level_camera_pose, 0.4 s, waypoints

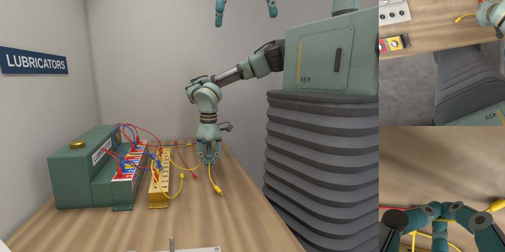R 62 312 736, 0 100 0, -7 0 -100, 0, tips 0 -8 147, 4 1 147, -6 0 148. L 116 -134 557, 0 100 0, -40 0 91, 142, tips 0 82 147, 71 -41 147, -71 -41 147. Base. Camera 384, -1 23 97, 100 3 0
R516578434500600500493500400000t500500500i500500500m500500500 L529466389500600500460500591142t500500500i500500500m500500500 B500500500

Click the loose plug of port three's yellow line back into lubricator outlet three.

R513582436500600500493500400056t500533474i462479457m541479455
